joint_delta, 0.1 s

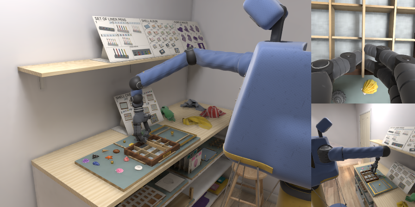R joints 92 25 -112 91 -71 19 73, 723 -83 78, -29 8 -95, 14 99 4, 0, tips 0 -11 177, 15 9 178, -15 10 178. Torso joints 792. Base. Camera -80 1105 772, 50 -81 -30, -85 -53 3

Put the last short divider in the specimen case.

R494496498492498505498500t500511495i500489496m500491496 B500500500
